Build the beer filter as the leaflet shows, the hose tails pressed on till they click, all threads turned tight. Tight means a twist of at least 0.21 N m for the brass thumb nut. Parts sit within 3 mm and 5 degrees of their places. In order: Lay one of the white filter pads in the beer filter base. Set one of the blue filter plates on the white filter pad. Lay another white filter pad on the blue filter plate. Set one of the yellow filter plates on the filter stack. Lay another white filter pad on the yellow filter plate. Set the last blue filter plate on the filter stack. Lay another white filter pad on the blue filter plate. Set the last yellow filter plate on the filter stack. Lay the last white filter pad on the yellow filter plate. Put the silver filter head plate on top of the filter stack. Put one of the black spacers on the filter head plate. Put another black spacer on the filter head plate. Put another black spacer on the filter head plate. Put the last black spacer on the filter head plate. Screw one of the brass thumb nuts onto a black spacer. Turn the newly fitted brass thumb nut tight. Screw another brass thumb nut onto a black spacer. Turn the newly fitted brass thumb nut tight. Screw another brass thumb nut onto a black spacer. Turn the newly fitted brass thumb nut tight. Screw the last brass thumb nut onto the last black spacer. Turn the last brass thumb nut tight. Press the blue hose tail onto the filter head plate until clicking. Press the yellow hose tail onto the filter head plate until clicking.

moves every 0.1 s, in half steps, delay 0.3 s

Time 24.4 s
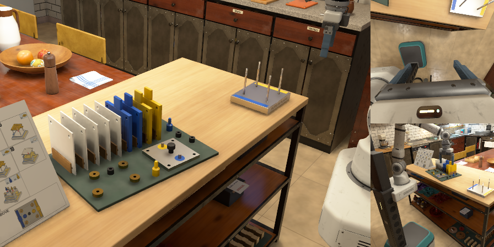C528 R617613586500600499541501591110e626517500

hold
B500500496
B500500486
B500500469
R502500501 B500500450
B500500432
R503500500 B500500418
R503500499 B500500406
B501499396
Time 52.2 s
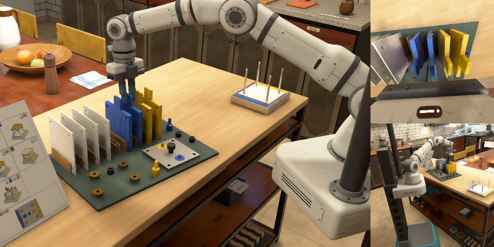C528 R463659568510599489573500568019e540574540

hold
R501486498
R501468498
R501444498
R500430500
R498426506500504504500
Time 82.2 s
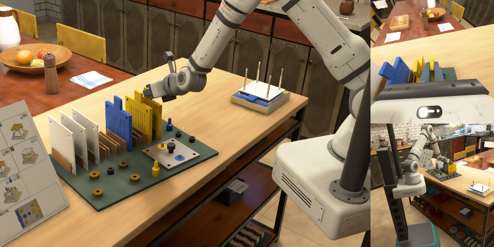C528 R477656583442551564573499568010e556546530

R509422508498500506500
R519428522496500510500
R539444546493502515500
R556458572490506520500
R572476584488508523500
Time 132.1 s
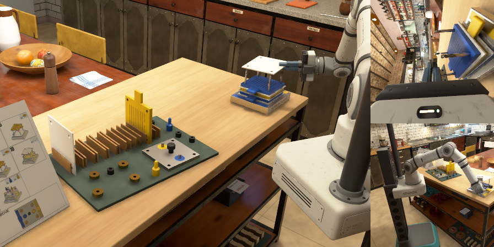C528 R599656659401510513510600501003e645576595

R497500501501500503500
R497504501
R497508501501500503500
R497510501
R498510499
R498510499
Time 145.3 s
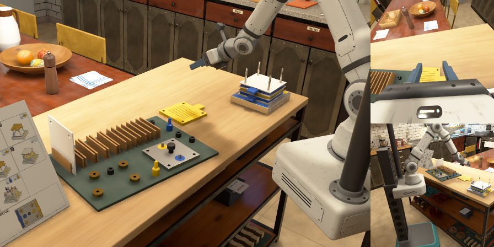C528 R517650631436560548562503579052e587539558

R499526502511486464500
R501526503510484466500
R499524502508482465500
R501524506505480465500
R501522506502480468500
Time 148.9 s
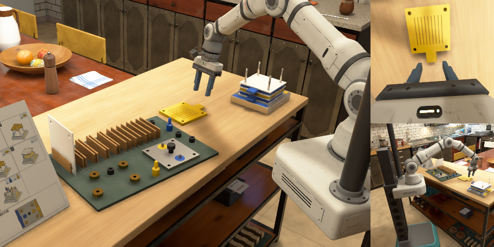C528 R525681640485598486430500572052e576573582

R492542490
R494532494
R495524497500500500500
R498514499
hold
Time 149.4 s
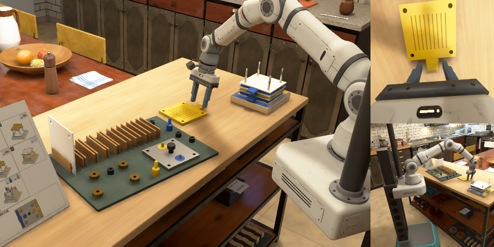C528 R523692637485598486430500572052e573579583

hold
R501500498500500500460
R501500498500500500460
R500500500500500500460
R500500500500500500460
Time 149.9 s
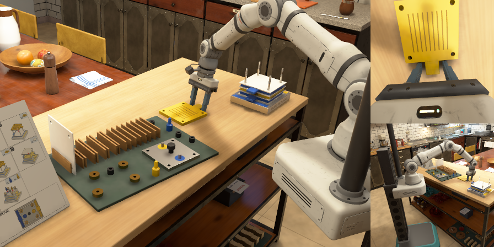C528 R522696637485598486430500572052e572581583

R500500500500500500490
R500500500500500500490
R500500500500500500490
hold
hold
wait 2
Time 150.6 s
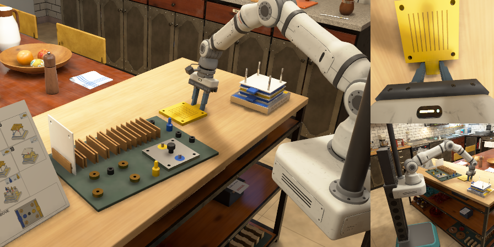C528 R522696636485598485430500572035e572581583

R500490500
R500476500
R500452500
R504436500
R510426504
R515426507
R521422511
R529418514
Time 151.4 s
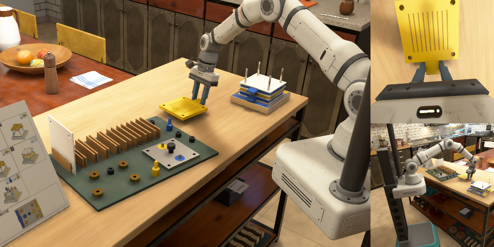C528 R522688637485598486430500572035e574576581

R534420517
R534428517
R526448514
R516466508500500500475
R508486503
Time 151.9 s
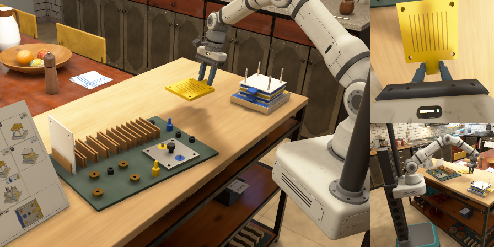C528 R528668640485598486430500572035e580564579

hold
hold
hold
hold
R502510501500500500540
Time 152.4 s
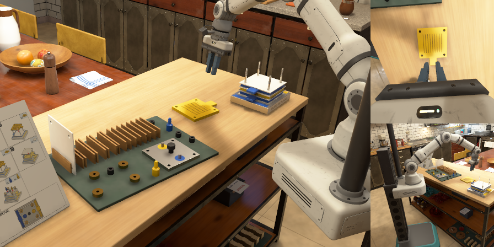C528 R532661642485598485430500572012e583561578

R504526505499502502540
R507548507498502503540
R510564511495502504540
R511574512495504504540
R513576513498504503536
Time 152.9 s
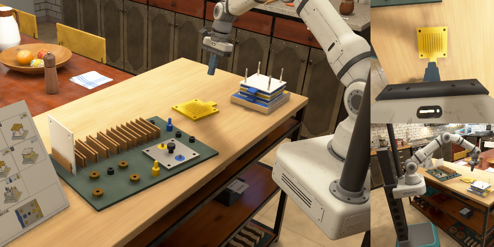C528 R532663642485598485430500572000e583562579

R511574512498504503500
R508570510498502503500
R503558507498502503500
R502544501
R498534496
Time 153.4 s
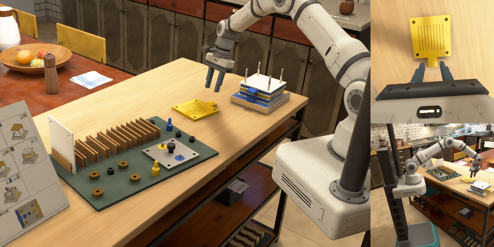C528 R535681645481597483433500574043e583573585

R496532495500500500500
R495528497
R495522497
R498512496
hold
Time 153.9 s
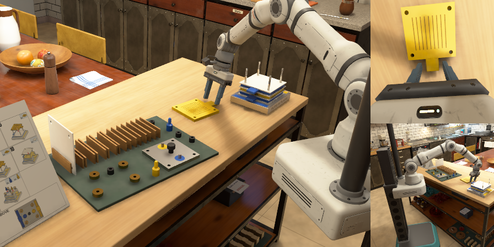C528 R535692645480596482433500574052e582581588

R500500500
R500500500500500500460
R500500500500500500460
R500500500500500500460
R500500500500500500460
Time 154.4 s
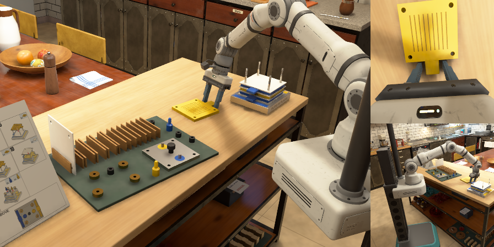C528 R535695645480596482433500574052e581582589

R500500500500500500490
R500500500500500500490
R500500500500500500490
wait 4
R498494499504500498500
R498486499507500493500
R497472498515500484500
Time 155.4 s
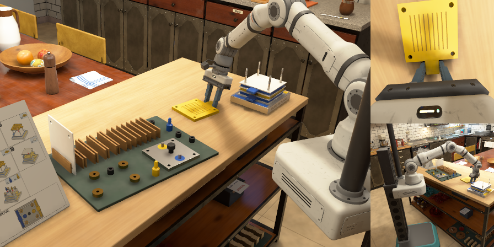C528 R535695645480596482433500574035e581583589

R496462495519500477500
R494454494524500473500
R492450490524500473500
R489450488524500473500
R487452487525500471500
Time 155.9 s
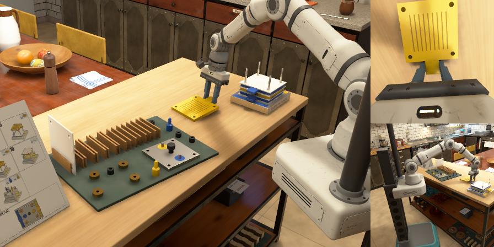C528 R534690644492599493433500574035e578577585

R484454485525502471500
R482454484525502471500
R481456481525500471500
R478460479525500471500
R475462477525500471500
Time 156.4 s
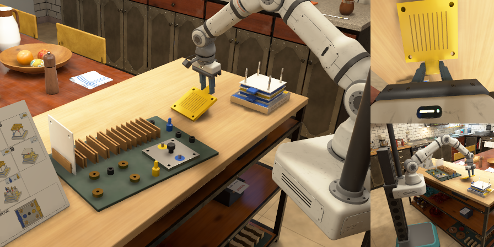C528 R531679642514598513433500574035e570567574

R475464477525502471500
R473466476525500471500
R469468473525500471500
R469472471525500471500
R467476470525502471500
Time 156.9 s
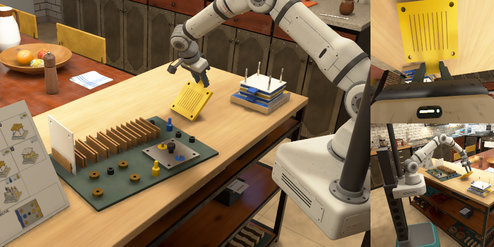C528 R525669636541584536433500575035e560566564

R467478470525502471500
R466482469525500471500
R466486469527500469500
R464488467525500471500
R466492469525500471500
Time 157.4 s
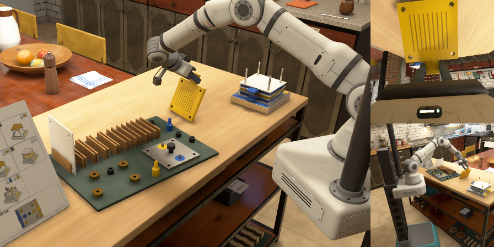C528 R517662629559561552434500575035e549574556

R469494471523500475500
R477498476517500480500
R484498485512500489500
R493498493506500494500
R499498497
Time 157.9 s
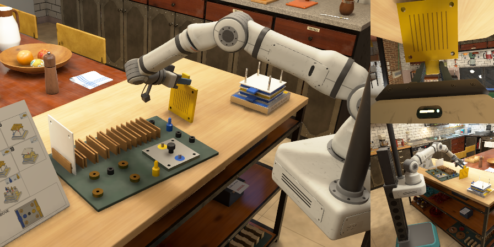C528 R508660621571533563433500575035e539590549

hold
hold
hold
hold
R500500500
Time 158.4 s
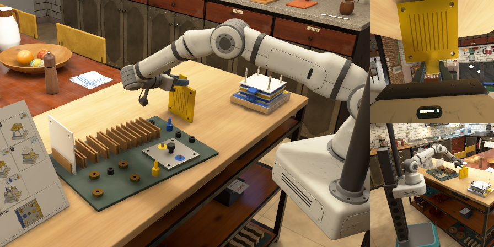C528 R507660620572528564433500575035e537594547

hold
hold
R500500500
R500502500
hold
R500498500
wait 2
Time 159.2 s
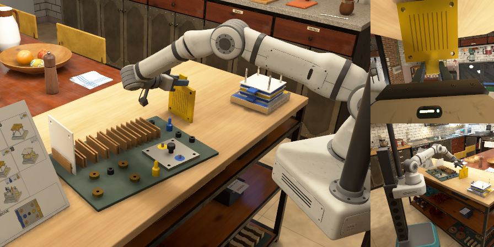C528 R507660620572528564433500575035e536595548

hold
hold
hold
R501500498
R501500498500500500517
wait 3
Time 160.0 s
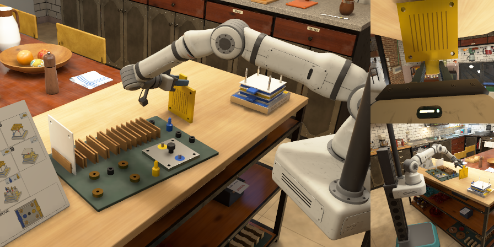C528 R507660620572528564433500575035e537595548

hold
R500500500
R498500499
R489496491
R478490479500500500476
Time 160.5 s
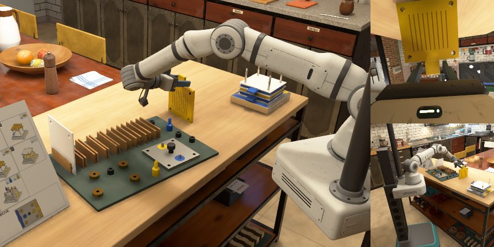C528 R507660620572528564433500575052e537595547

R465486466
R459484460500502504500
R466486460498502515500
R481490467497504524500
R494494475494508532500
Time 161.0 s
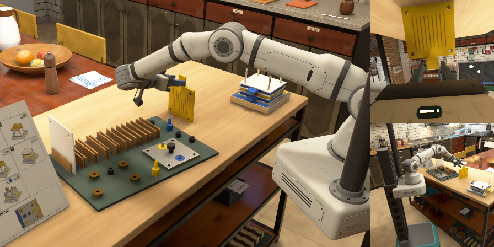C528 R502658615572528564433500575038e535596545

R502500482492510538500
R506502487491510540500
R510502488491510540500
R509504489491512540500
R511504490493512541500
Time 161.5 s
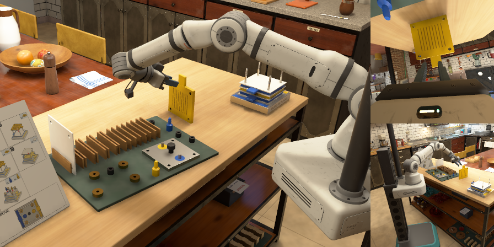C528 R498657609567545559438489578028e536588542

R511504490493512541500
R511502490491512540500
R508502491491512540500
R510502492491514540500
R511502490493514541500
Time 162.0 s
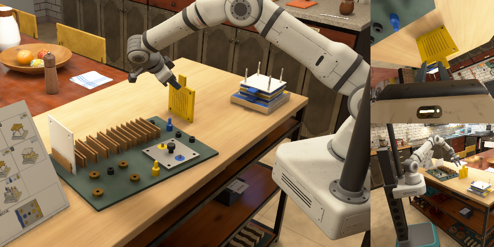C528 R501658606550571549454474585028e543570542

R511502490494512539500
R511502490492512538500
R508500491492512538500
R508498491491514540500
R508498491493514541500
